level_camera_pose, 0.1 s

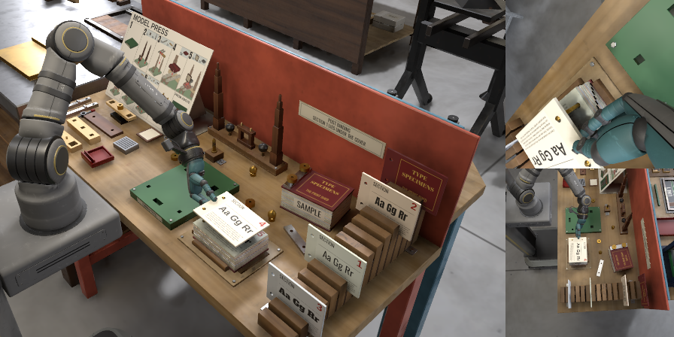R -73 791 928, 68 2 -74, -19 97 -15, 0, tips 15 35 104, 18 46 105, 3 44 104. Base. Camera 1765, 2 60 80, 100 -3 0
R482698482568502426481597485000t500500500i500500500m500500500 B500500500

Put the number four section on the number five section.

Rt499532480i498477487m501492495
